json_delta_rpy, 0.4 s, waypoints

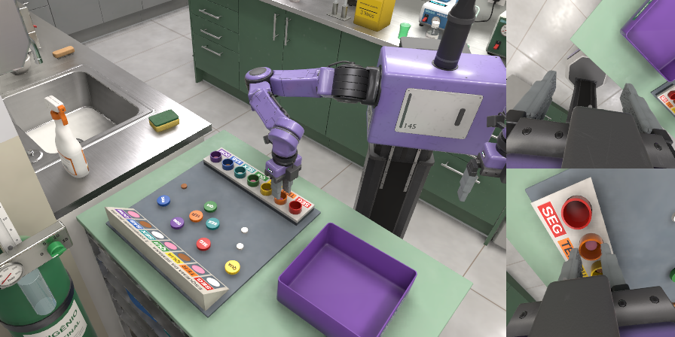R 307 -402 962, 0 0 -100, 75 -66 0, 30. L 487 44 1206, 0 0 -100, 0 -100 0, 94. Base. Camera 1191 -340 1845, -73 -12 -67, -17 98 1

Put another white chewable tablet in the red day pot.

{"right": {"position": {"x": 115.0, "y": -85.5, "z": -14.0}, "rotation": {"roll": -0.1, "pitch": 0.0, "yaw": 0.0}}, "base": {"forward": 0.2, "left": 0.0, "turn_left": 0.0}}
